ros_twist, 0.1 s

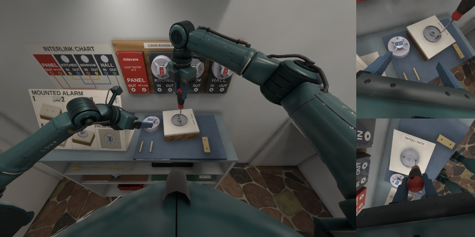R 537 -16 1070, 3 0 -100, -79 -61 -3, 33. L 463 156 994, 56 -42 -71, -59 -81 2, 105. Base. Head -1 45. Camera 111 -1 1350, 71 -1 -71, -1 -100 0

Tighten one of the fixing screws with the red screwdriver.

right_twist: {linear: {x: 0.000, y: -0.003, z: -0.008}, angular: {x: -0.11, y: 0.03, z: 2.29}}
right_gripper: {position: 0.000}
left_twist: {linear: {x: 0.000, y: 0.000, z: 0.000}, angular: {x: 0.00, y: 0.00, z: 0.00}}
left_gripper: {position: 0.105}
cmd_vel: {linear: {x: 0.000, y: 0.000}, angular: {z: 0.00}}
head: {pan: 0.00, tilt: 0.00}
